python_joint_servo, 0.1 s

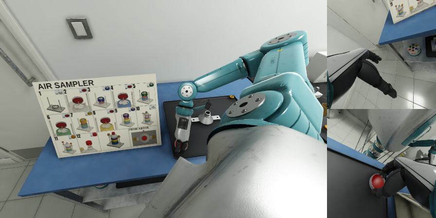R joints 44 96 -71 129 114 -57 -95, 220 -324 875, 0 0 -100, -36 93 0, 49, tips 15 13 125, 21 77 125, 4 77 125. L joints 5 10 -13 144 0 -106 16, 364 196 892, -6 0 -100, -100 0 6, 96, tips 15 12 123, 21 -106 124, 4 -106 125. Torso joints 305. Base. Head -53 46. Camera 118 -64 1362, 42 -55 -72, -80 -61 0
right.servo_j([0.763, 1.683, -1.233, 2.257, 1.992, -0.989, -1.666])
right.gripper.move(0.049)
right.move_thumb(0.015, 0.013, 0.125)
right.move_index(0.021, 0.077, 0.125)
right.move_middle(0.004, 0.077, 0.125)
left.servo_j([0.080, 0.174, -0.218, 2.510, 0.007, -1.856, 0.279])
left.gripper.move(0.096)
left.move_thumb(0.015, 0.012, 0.123)
left.move_index(0.021, -0.106, 0.124)
left.move_middle(0.004, -0.106, 0.125)
torso.move(0.305)
base.move(0.000, 0.000, 0.000)
head.move(-0.919, 0.801)

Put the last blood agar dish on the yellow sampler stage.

right.servo_j([0.800, 1.730, -1.188, 2.266, 2.060, -1.045, -1.663])
right.gripper.move(0.034)
right.move_thumb(0.016, 0.023, 0.124)
right.move_index(0.021, 0.070, 0.124)
right.move_middle(0.004, 0.072, 0.124)
